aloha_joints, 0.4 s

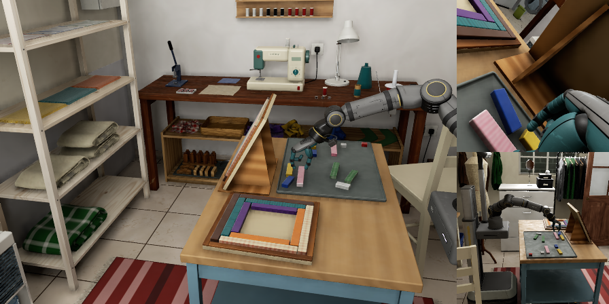R joints 60 56 59 82 -50 34 -2, 586 -160 59, 1 -3 -100, 99 12 1, 17, tips 13 19 104, 13 60 105, 6 37 62. Torso joints 468. Base. Camera 539 1178 702, 21 -89 -40, -98 -21 -3
[1.048, 0.982, 1.038, 1.434, -0.877, 0.587, -0.029, 0.21, 0.013, 0.019, 0.104, 0.013, 0.060, 0.105, 0.006, 0.037, 0.062, 0.468, 0.000, 0.000, 0.000]

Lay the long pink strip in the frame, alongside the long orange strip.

[1.053, 0.949, 0.966, 1.476, -0.888, 0.503, 0.101, 0.21, 0.013, 0.019, 0.104, 0.013, 0.060, 0.105, 0.006, 0.037, 0.062, 0.468, 0.000, 0.000, 0.000]
